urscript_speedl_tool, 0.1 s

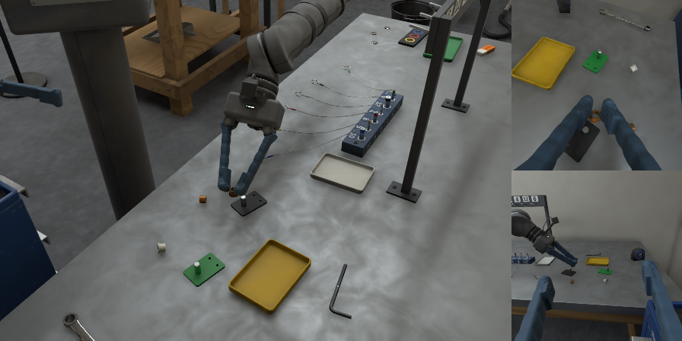R -404 437 688, 89 7 -45, -43 -15 -89, 124. L -54 562 628, -29 67 -69, -92 1 39, 12. Camera 1486, -2 64 77, 100 2 0

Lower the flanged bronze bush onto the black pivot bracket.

speedl(in_tool([0.000, 0.000, 0.000, 0.00, 0.00, 0.00]), a=5) # right
rq_move(0) # right
speedl(in_tool([-0.036, -0.008, 0.012, 0.00, 0.00, 0.00]), a=5) # left
rq_move(255) # left
